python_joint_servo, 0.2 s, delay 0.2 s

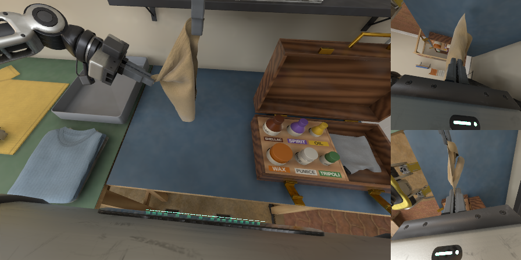R joints 108 7 -80 78 -73 103 -14, 421 29 350, 0 3 -100, 100 -2 0, 2. L joints 84 67 -91 106 137 -55 -69, 423 156 217, 2 -82 -57, 100 3 0, 2. Torso joints 427. Base. Head 5 58. Camera 109 6 486, 53 5 -85, 9 -100 0
right.servo_j([1.892, 0.125, -1.396, 1.368, -1.281, 1.803, -0.242])
right.gripper.move(0.002)
left.servo_j([1.459, 1.176, -1.581, 1.844, 2.386, -0.953, -1.213])
left.gripper.move(0.002)
torso.move(0.427)
base.move(0.000, 0.000, 0.000)
head.move(0.087, 1.011)

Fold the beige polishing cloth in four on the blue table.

right.servo_j([1.892, 0.129, -1.392, 1.369, -1.280, 1.803, -0.243])
right.gripper.move(0.000)
left.servo_j([1.414, 1.137, -1.581, 1.845, 2.389, -0.898, -1.228])
left.gripper.move(0.005)
